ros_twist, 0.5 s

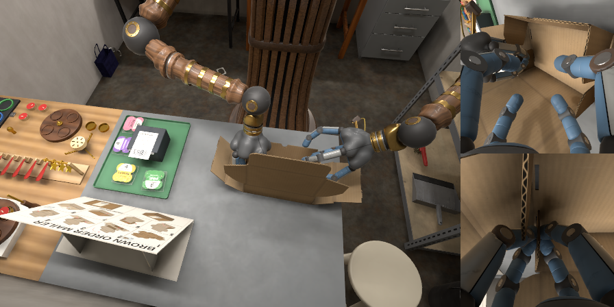R 672 -83 49, 39 -1 -92, 68 68 27, 1, tips 0 -10 179, 12 1 179, 1 11 178, -11 0 177. L 620 120 134, 6 -80 -60, -61 45 -65, 73, tips 0 46 179, 46 0 179, 0 -46 179, -46 0 179. Base. Camera 1058 -45 862, -49 -12 -86, -18 98 -4

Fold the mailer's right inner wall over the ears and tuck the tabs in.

right_twist: {linear: {x: 0.000, y: 0.000, z: 0.000}, angular: {x: 0.00, y: 0.00, z: 0.00}}
right_gripper: {position: 0.000}
right_thumb: {thumb_x: 0.000, thumb_y: 0.003, thumb_z: -0.001}
right_index: {index_x: 0.000, index_y: 0.000, index_z: 0.000}
right_middle: {middle_x: 0.000, middle_y: 0.000, middle_z: 0.000}
right_ring: {ring_x: 0.000, ring_y: 0.002, ring_z: 0.000}
left_twist: {linear: {x: 0.059, y: 0.007, z: -0.036}, angular: {x: -0.05, y: -0.22, z: -0.02}}
left_gripper: {position: 0.072}
left_thumb: {thumb_x: 0.000, thumb_y: 0.000, thumb_z: 0.000}
left_index: {index_x: 0.000, index_y: 0.000, index_z: 0.000}
left_middle: {middle_x: 0.000, middle_y: 0.000, middle_z: 0.000}
left_ring: {ring_x: 0.000, ring_y: 0.000, ring_z: 0.000}
cmd_vel: {linear: {x: 0.000, y: 0.000}, angular: {z: 0.000}}
